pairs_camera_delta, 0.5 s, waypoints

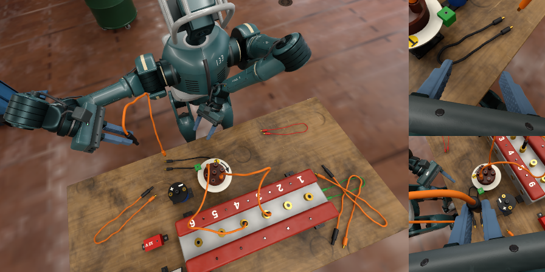R -213 5 528, 69 26 67, 9 89 -44, 15. L -10 -17 876, -38 82 42, -76 -54 37, 69. Base. Camera 1711, -7 -43 -90

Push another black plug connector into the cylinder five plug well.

R: position x=+47 y=+9 z=-8 rotation rx=-0.1 ry=-1.2 rz=+0.6 grip=-15 | L: position x=-26 y=+8 z=+4 rotation rx=-1.0 ry=-2.2 rz=+1.7 grip=+1
